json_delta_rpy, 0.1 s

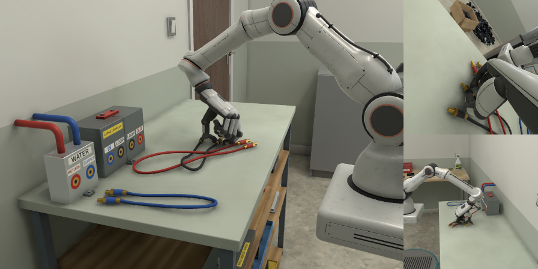R 589 -178 1, 8 22 -97, -98 -18 -12, 8, tips 24 45 154, 25 87 156, 9 62 105, -14 57 94, -30 55 85. Base. Camera 82 892 442, 45 -83 -32, -88 -47 -2

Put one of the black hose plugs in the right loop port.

{"arm": {"position": {"x": 1.6, "y": 0.7, "z": -0.4}, "grip": 0.03, "thumb": {"thumb_x": 0.0, "thumb_y": 2.5, "thumb_z": -0.4}, "index": {"index_x": 0.0, "index_y": -3.3, "index_z": 0.5}}}
